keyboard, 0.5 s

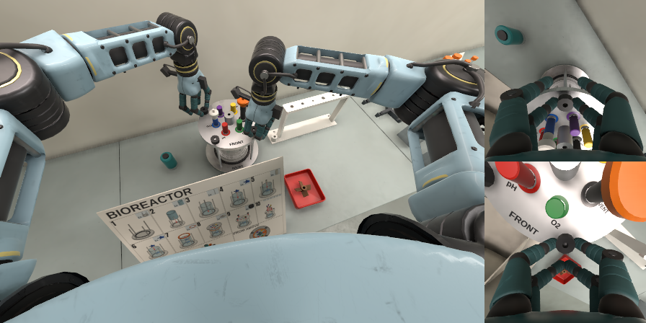R 51 429 337, 1 100 0, 53 0 85, 20, tips 19 -18 131, 19 18 131, -19 5 127, -19 -8 127. L -145 428 438, 0 100 0, 37 0 93, 34, tips 18 25 131, 19 -25 131, -19 -18 130, -19 18 130. Base. Camera 630, 0 88 48, 100 0 0

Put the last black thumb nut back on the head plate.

R> r2 e1 z5 thumb 0 -13 4 index 0 21 6 middle 0 7 2 ring 0 -8 2 L> d2 r2 x4 thumb 0 -2 0 index 0 2 0 middle 0 -31 12 ring 0 30 12
